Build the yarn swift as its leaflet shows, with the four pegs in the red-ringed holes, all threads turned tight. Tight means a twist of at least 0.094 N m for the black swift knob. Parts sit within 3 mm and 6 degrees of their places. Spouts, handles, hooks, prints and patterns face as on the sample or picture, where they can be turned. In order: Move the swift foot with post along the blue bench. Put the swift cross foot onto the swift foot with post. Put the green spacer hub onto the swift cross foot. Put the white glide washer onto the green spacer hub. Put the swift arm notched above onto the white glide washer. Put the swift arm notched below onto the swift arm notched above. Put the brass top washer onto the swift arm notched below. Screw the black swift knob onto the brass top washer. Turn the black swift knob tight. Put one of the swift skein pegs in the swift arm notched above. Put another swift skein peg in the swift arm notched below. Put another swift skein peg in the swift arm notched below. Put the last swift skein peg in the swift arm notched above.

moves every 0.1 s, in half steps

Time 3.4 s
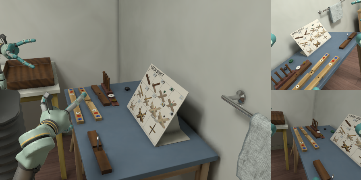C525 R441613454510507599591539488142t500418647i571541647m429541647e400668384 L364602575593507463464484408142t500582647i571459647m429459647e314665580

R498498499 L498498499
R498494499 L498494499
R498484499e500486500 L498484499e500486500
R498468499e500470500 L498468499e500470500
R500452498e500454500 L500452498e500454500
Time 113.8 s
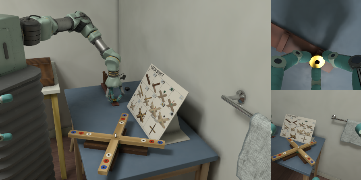C525 R418579392580507560553539425142t500418647i571541647m429541647e339634374 L474671587500600500598500482023t500521645i515491644m483491645e427563607

L499436488508500506500
L499420473517500512500t500497499i497503499m504502499
L503422456527500518500m504502498
L505434445534500520500t500495498i495504497m505503497
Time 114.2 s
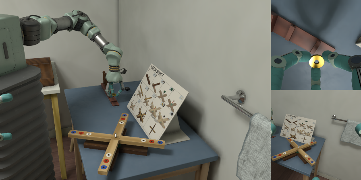C525 R418579392580507560553539425142t500418647i571541647m429541647e339634374 L474660584495600507598506482024t500521646i516491645m483490645e426562608

L506448435540500521500t500494497i493505496m507504496
L505456431542500520500t500493497i492505496m507505497
L504462425544500518500
L502464419545502515500
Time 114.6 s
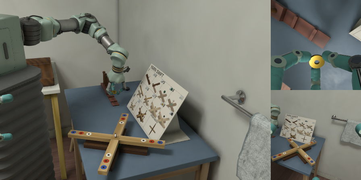C525 R418579392580507560553539425142t500418647i571541647m429541647e339634374 L476652574484594530597522485023t500521645i516492644m483490645e440565600

L502468411544502512500t500495498i494503497m505504498e612518404
L503470404545502507500t500494497i493504496m506505497e614508389
L505472396543504499500t500493497i492505496m507505496e609508378
L505472387540506494500i493505496m508505496e603506367
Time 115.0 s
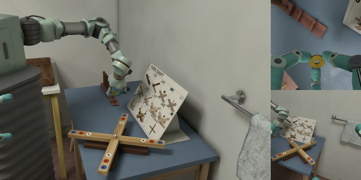C525 R418579392580507560553539425142t500418647i571541647m429541647e338634374 L477648559480583552595529490023t500521645i515491644m483490645e458567584

L503474380532506488500e591498364
L503474373522508482500t500497499i497502499m503502499e579492363
L502478370515508478500e567482365
L504480369508510473500e555486366
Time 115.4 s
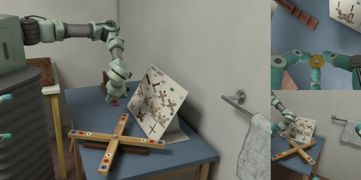C525 R418579392580507560553539425142t500418647i571541647m429541647e338634374 L478644539489575565597522490024t500521645i516491644m483490645e472566562

L504484369501510473500i496503498e544488371
L504486369495510472500e534486380
L503488373483508475500m503503498e523490401
L503492380474508480500
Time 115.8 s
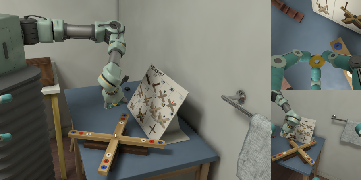C525 R418579392580507560553539425142t500418647i571541647m429541647e338634375 L480642518505576565599507484024t500521645i516491644m482490645e478564542

L503494390466506486500
L504496400461506491500
L506498410456504497500
L506500418454502499500
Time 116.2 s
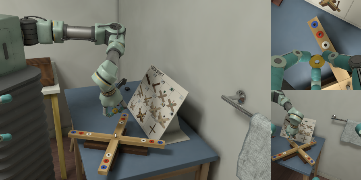C525 R418579392580507560553539425142t500418647i571541647m429541647e339634374 L481642499512587547598497481024t500521646i516491644m482490645e479565537

L506502426453502503500
L505504431452502508500
L505506437453502512500
L504510443454500516500
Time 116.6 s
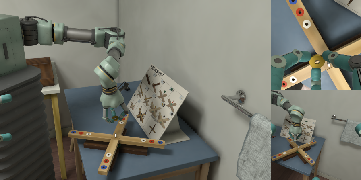C525 R418579392580507560553539425142t500418647i571541647m429541647e339634374 L482643486509597523598495481024t500521646i516491644m482490645e478571542

L504516451458500515500
L504520460465500515500
L503524472476500510500
L500526485485500506500
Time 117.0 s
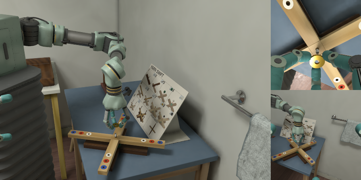C525 R418579392580507560553539425142t500418647i571541647m429541647e339634374 L483647478501600503598500482024t500521646i516491644m482490645e476578546

L499520494
hold
hold
hold
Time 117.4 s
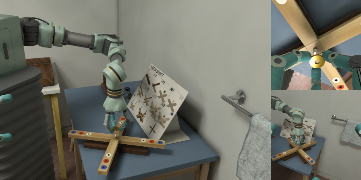C525 R418579392580507560553539425142t500418647i571541647m429541647e339634374 L483649477500600500598500482024t500521646i516491644m482490645e475580547

L499498502i495503497m503502499
hold
hold
hold
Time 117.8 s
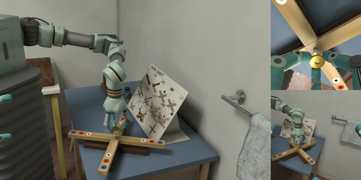C525 R418579392580507560553539425142t500418647i571541647m429541647e339634374 L483649478500600500598500482024t500521646i515492644m482490645e475580547

L499498502
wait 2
L497508505
L496520509
L496526509
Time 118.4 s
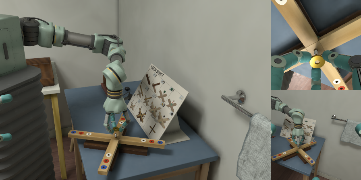C525 R418579392580507560553539425142t500418647i571541647m429541647e339634374 L483651478500600500598500482024t500521646i515492644m482490645e475581547

L498526507
L499522504
L498518500
L498510500
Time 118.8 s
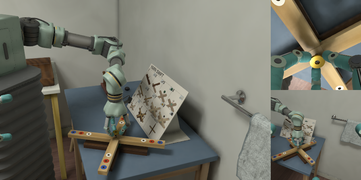C525 R418579392580507560553539425142t500418647i571541647m429541647e339634374 L483655479500600500598500482024t500521646i515492644m482490645e474583548

hold
hold
L498490500t500494498i494505497m506504498
L498480500t500493497i492506496m507505497
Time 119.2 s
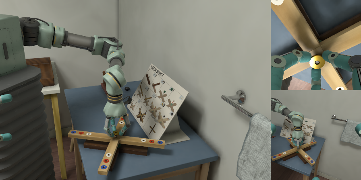C525 R418579392580507560553539425142t500418647i571541647m429541647e339634374 L483655479500600499598500482024t500521646i515492644m482490645e474583548

L498472500
L499470502t500496499i496503498m503503499
L499478502
Li497502498
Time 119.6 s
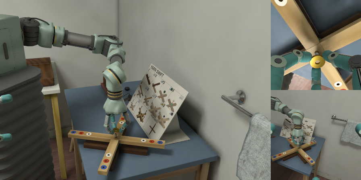C525 R418579392580507560553539425142t500418647i571541647m429541647e339634374 L483651479500600499598500482024t500522646i515492644m482490646e475581548

hold
hold
L498506500
L496512501498500500500
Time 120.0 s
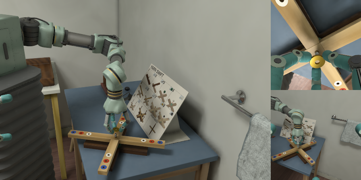C525 R418579392580507560553539425142t500418647i571541647m429541647e339634374 L483651479500600500598500482024t500522646i515492643m482491646e475581548

L496518501
L498518500
L498516500
L498514500
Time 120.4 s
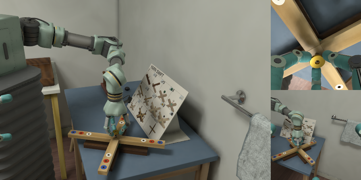C525 R418579392580507560553539425142t500418647i571541647m429541647e339634374 L483655479500600499598500482024t500522646i515492643m482491646e474583548

hold
hold
hold
hold
L499504502
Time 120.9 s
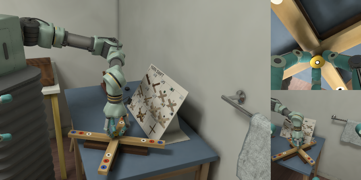C525 R418579392580507560553539425142t500418647i571541647m429541647e339634374 L483656479500600499598500482024t500522646i515492643m482490646e474584548

L499508502t500497498i498502499m503502498
L499508502t500499500i499501500m501501500
Lt500501500i501500500m499500500
Lt500502500i502499500m498499500
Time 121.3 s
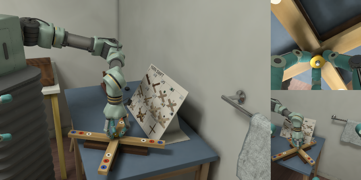C525 R418579392580507560553539425142t500418647i571541647m429541647e339634374 L483657479500600499598500482026t500523646i516492644m481490646e474585548

Lt500502500
hold
Lt500501500m499499500
Li503498502m498498501
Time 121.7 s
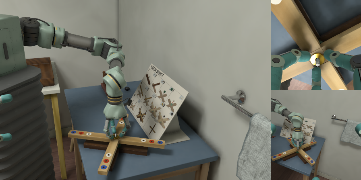C525 R418579392580507560553539425142t500418647i571541647m429541647e339634374 L483657479500600499598500482030t500525646i517491644m479489646e474585548

Lt500501500i504497502
Lt500501500i504497502
Lm499499500
Li502499501
Li501499501
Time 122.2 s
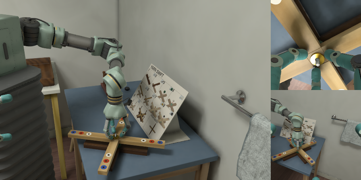C525 R418579392580507560553539425142t500418647i571541647m429541647e339634374 L483657479500600499598500482035t500526646i522488646m477487646e474585548

L498488500t500507500i507496500m494496500
L498472500i506496500
L497456511505500497500m496497500
L493450531516500492500
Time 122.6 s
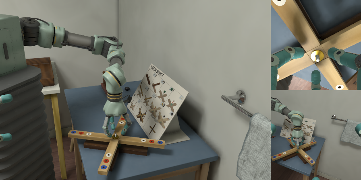C525 R418579392580507560553539425142t500418647i571541647m429541647e339634374 L483653480501600500598499482049t500532646i528484646m472484647e474583548

L488456552530500488500
L488464569540500486500
L487476580544498487500
L487482586545498491500
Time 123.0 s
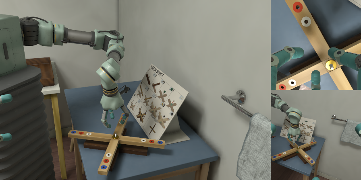C525 R418579392580507560553539425142t500418647i571541647m429541647e339634374 L481648491508597521598496481049t500532646i528484646m472484647e476575547

L486486592546498495500
L488488598545498499500
L487490604544498503500
L489492610543496508500
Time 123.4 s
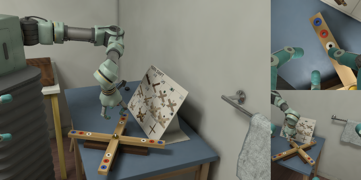C525 R418579392580507560553539425142t500418647i571541647m429541647e339634374 L479646508508589545598501482049t500532646i528484646m472484647e477570547

L490494614540496513500
L493496619535494518500
L494496625528492522500
L495498629523490525500
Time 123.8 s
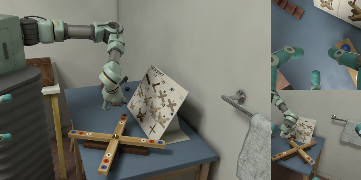C525 R418579392580507560553539425142t500418647i571541647m429541647e339634374 L478645528497579561598514487049t500532646i528484646m472484647e476566553

L498498632515490527500
L501500636507490529500
L504500637501490529500
L508500638497490528500
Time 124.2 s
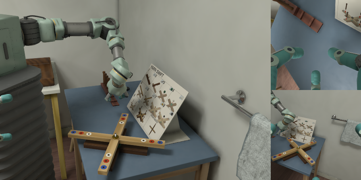C525 R418579392580507560553539425142t500418647i571541647m429541647e339634374 L478645550481574564595530493049t500532646i528484646m472484647e470564567

L510500640494492524500
L514502639493492522500
L515504641488492519500
L519504640485492514500
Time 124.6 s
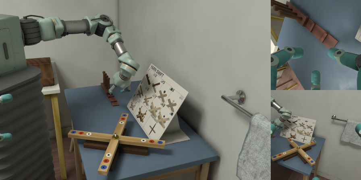C525 R418579392580507560553539425142t500418647i571541647m429541647e339634374 L480646573468574559591542496049t500532646i528484646m472484647e461562581

L521504639479494507500
L522506637473496501500
L523506632470496495500
L524506628466498488500
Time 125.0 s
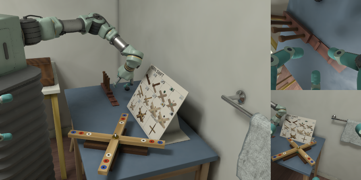C525 R418579392580507560553539425142t500418647i571541647m429541647e339634374 L484648595465582545590542493049t500532646i528484646m472484647e450563592

L524506620465498482500
L523508614466500478500
L523510606465500474500
L521512598464500472500
